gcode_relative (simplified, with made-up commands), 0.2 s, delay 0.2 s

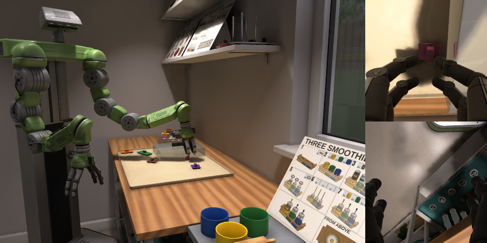R 399 -229 37, 0 0 -100, 0 100 0, 126, tips 18 -74 147, 18 74 147, -18 74 147, -18 -74 147. L 577 393 50, 13 11 -98, -65 76 0, 21, tips 18 18 146, 18 -18 147, -18 -18 146, -18 18 146. Base. Camera 1258 -1013 480, -45 88 -16, 89 46 -1

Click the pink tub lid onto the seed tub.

T2 G91 G1 X-6.3 Y6.2 Z1.0 A0.0 B0.0 C0.0 S21.4
T2 M100 (ring) 0.0 1.2 0.7
